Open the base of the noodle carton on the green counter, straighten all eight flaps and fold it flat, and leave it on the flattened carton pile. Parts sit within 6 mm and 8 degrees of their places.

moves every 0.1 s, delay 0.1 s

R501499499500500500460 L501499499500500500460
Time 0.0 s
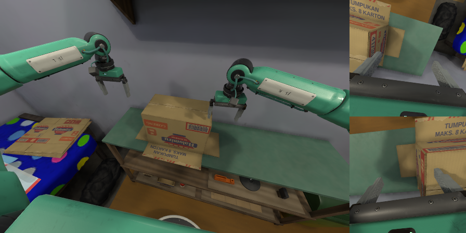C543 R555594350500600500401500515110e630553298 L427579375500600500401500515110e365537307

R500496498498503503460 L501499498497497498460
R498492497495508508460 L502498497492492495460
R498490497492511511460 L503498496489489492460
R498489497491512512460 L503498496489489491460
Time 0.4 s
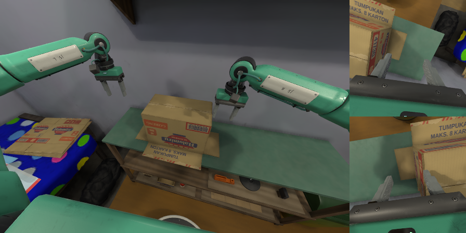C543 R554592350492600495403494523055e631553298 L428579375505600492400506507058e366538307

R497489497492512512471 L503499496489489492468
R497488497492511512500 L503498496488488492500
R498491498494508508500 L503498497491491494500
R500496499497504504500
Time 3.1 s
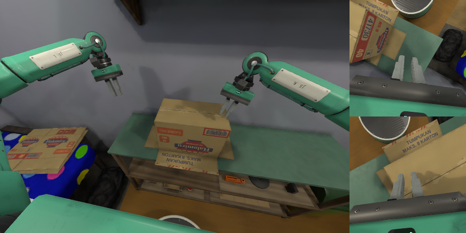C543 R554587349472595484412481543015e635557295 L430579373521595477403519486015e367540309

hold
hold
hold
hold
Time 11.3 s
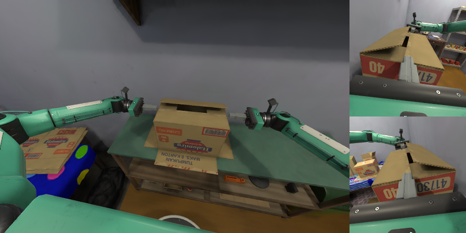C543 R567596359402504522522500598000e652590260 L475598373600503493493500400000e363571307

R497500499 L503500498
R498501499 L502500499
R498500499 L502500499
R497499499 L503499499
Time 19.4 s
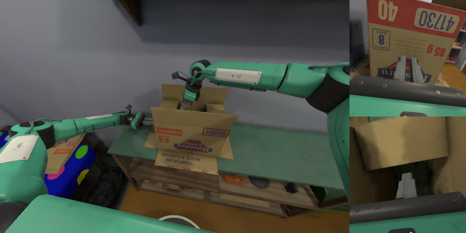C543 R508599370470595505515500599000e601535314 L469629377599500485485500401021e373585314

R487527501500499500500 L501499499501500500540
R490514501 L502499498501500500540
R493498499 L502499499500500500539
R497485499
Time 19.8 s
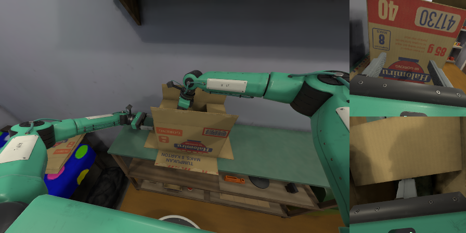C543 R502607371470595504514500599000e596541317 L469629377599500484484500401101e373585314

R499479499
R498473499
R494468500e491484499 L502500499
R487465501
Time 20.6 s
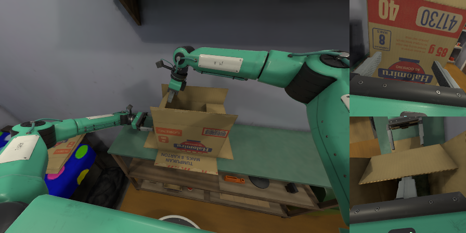C543 R491584373470595504514500599000e586530317 L470629377599500484484500401110e374585314

R468490503 L502499499
R469497503
R472502503 L502499499
R484502502 L501500499
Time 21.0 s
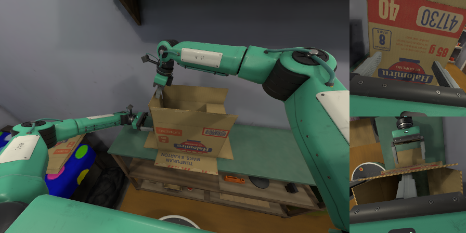C543 R476581375470595504514500599000e571529319 L470629377599500484484500401110e374585314

R499500499
R522499495500501496500 L502499498
R542500492499501491500
R551500491499500489500e522488494 L502499499500499500500
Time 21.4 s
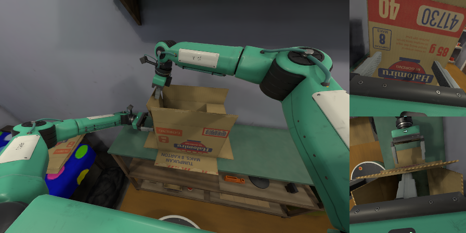C543 R480582374474596504515500599000e570529319 L471630377599500484484500401110e374585314

R551500491498499488500e521488493
R550500491498500488500e520490493
R549500491498500488500e520492493
R550501491498500489500e520493493
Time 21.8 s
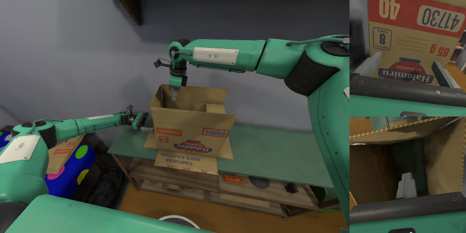C543 R501583371491600502515499599000e581524316 L470630377599500485485500401110e374585314

R550503491498500489500
R549507491498500488500
R547513491498500488500
R542521492498500488500
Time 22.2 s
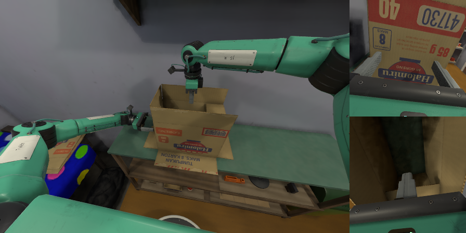C543 R522585368508600499514499599000e590520313 L470630377599500485485500401110e374586314

R535526494498500489500
R521518496498500493500
R507506498
hold
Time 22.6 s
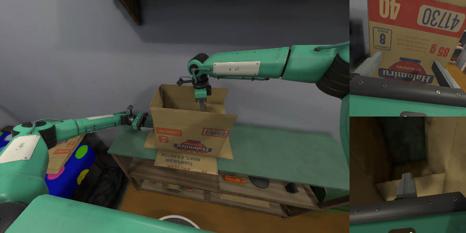C543 R534594366520598497514500599000e595522312 L470630377599500485485500401110e374586314

R500499498
hold
hold
L502498498
R502500499 L503498498
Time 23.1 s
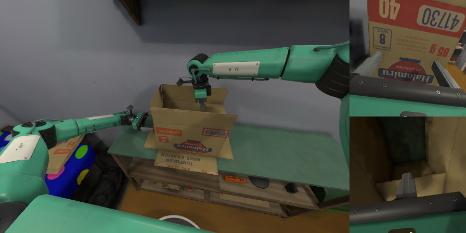C543 R534594366521598497514500599000e595522312 L470630377599500485485500401110e374586314

hold
hold
hold
R505512497
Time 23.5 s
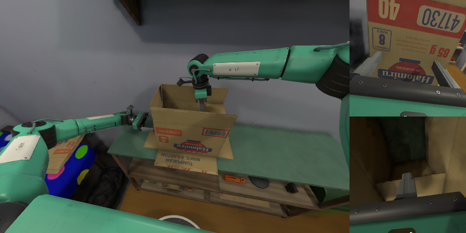C543 R534594367521598497514500599000e595522312 L471630377599500485485500401110e374586314

R508526495e505510502
R511532494
R510528495
R509515496
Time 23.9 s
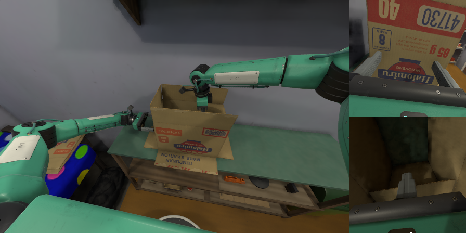C543 R538605365521598497514500599000e597526312 L471630377599500485485500401110e374586314

R507499497501501500500
R505487497 L500498498
R503480498
R504472498 L500499499
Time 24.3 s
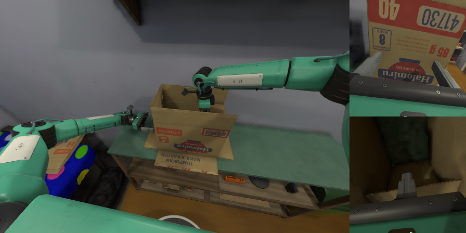C543 R540604364521598497515499599000e600526311 L471630377599500485485500401110e374586314

R508468498
R515465497
R522465495
R530470494e518487484
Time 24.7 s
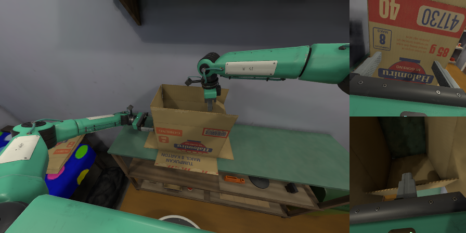C543 R545590364521598497515499599000e603521308 L471630377599500485485500401110e374586314

R535477493e521491483
R537484493e522496484
R536491493e522500485 L500499499
R534497494e520503487
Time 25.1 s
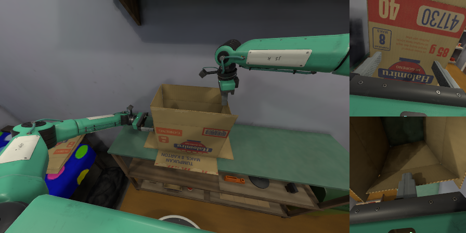C543 R559582362520598498515499599000e613516300 L470630377599500485485500401110e374586314

R530501494e518505489
R518502496e510504495
R507498498
R501484499
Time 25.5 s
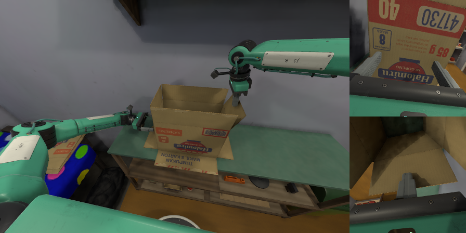C543 R569582360520598497515499599000e621517294 L470630377599500485485500401110e373586314

R501471499500500501540 L499499499
R509475497501500508540
R519487495502500514540
R526496494503500517540
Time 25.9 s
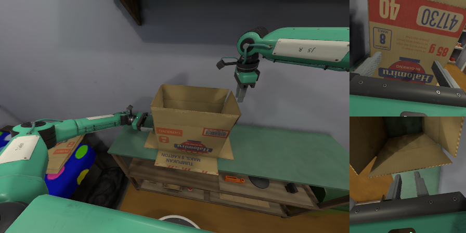C543 R572573360513599498515500599038e624515291 L470630377599500485485500401110e374586314

R525500495503500518540
R519508496503500518540
R514516496503500518524e525525481
R509522497503500518500e522526483
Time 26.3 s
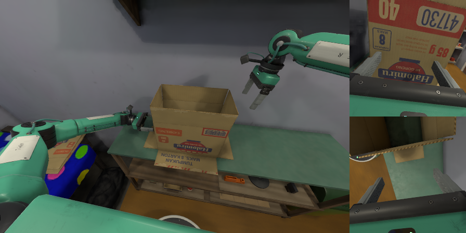C543 R581575359486599503515500599110e638524281 L470630377599500485485500401110e373585314

R505525498503500518500
R502526498503500518500
R501526499503500518500
R500525499503500518500
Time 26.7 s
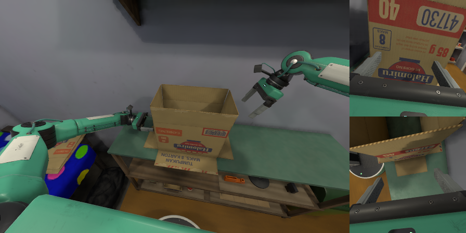C543 R583586358460591506515500599110e647536273 L470630377599500485485500401110e373586314

R500526499503500518500
R500526499503500518500
R500525499503500518500
R500524499503500518500
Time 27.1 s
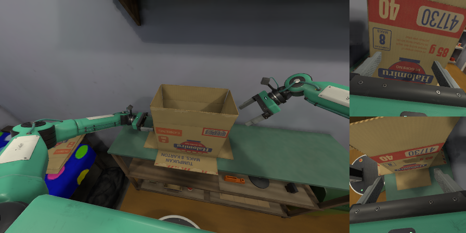C543 R583598358437577510515500599110e653549268 L470630377599500485485500401110e373586314

R501525498503500518500e504525493
R500525498503500518500
R499524499503500518500
R497524500503500518500
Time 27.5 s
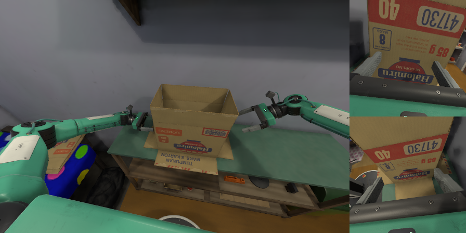C543 R583609358419557512515500599110e655561264 L470630377599500485485500401110e373585314

R496524500503500518500
R493523501503500518500
R490522502503500518500
R487521503503500517500
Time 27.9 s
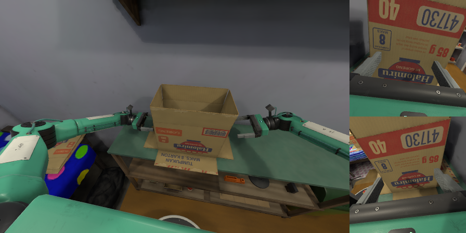C543 R581619359406532514515500599110e654574264 L470630377599500485485500401110e373585314

R484519503502500517500e487530512
R482517504502500518500e484532514
R482516504503501517500e483533513
R487510502502501510500
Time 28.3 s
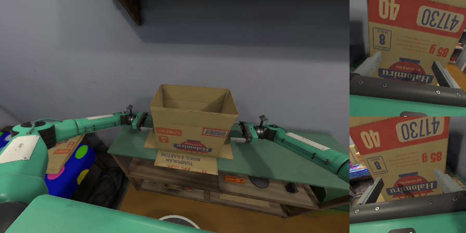C543 R574628361401506514514500599110e649587268 L470629377599500485485500401110e373585314

R492502500
R496498499
hold
hold
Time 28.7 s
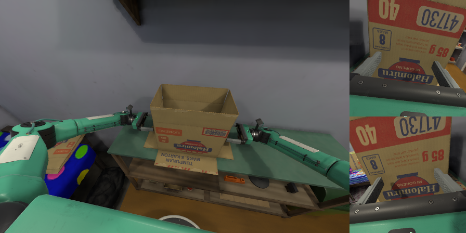C543 R571629362401500515515500599110e646593270 L470629377599500485485500401110e373585314

hold
hold
hold
R499499499 L499499498
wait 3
R494495498 L507497496
